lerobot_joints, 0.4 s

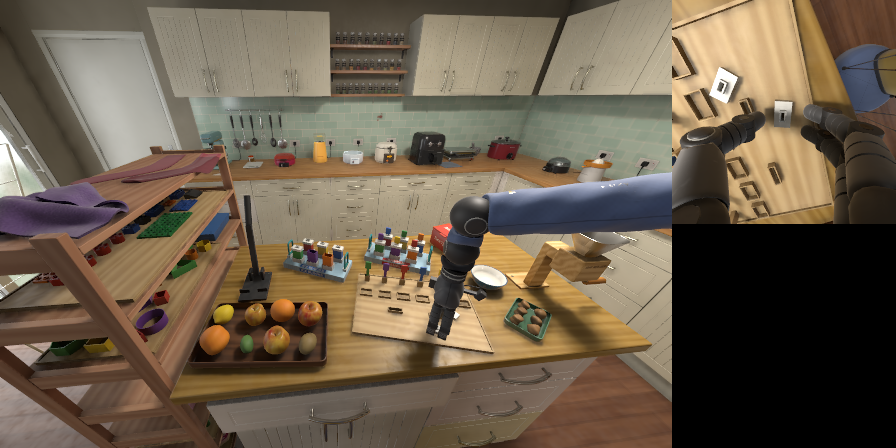R joints 121 59 -129 131 -72 5 11, 557 -360 51, -2 0 -100, -83 56 1, 48, tips 0 -36 176, 15 35 178, -15 35 178. Torso joints 701. Base. Head -5 30. Camera 145 -16 642, 86 -8 -50, -9 -100 0
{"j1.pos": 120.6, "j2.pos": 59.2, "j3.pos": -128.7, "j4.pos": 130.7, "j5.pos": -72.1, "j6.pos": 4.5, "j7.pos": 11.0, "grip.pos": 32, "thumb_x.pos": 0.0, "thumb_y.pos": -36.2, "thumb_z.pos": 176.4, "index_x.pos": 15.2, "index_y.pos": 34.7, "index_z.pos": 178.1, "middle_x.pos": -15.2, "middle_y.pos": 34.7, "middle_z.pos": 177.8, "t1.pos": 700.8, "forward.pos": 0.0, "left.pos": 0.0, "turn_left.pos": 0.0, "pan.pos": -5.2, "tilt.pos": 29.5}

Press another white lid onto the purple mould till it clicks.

{"j1.pos": 118.4, "j2.pos": 59.0, "j3.pos": -128.9, "j4.pos": 130.1, "j5.pos": -70.9, "j6.pos": 2.6, "j7.pos": 11.2, "grip.pos": 22, "thumb_x.pos": 0.0, "thumb_y.pos": -28.3, "thumb_z.pos": 176.3, "index_x.pos": 15.2, "index_y.pos": 25.9, "index_z.pos": 178.1, "middle_x.pos": -15.2, "middle_y.pos": 26.9, "middle_z.pos": 177.8, "t1.pos": 700.8, "forward.pos": -0.1, "left.pos": -0.1, "turn_left.pos": 0.0, "pan.pos": -5.0, "tilt.pos": 29.5}
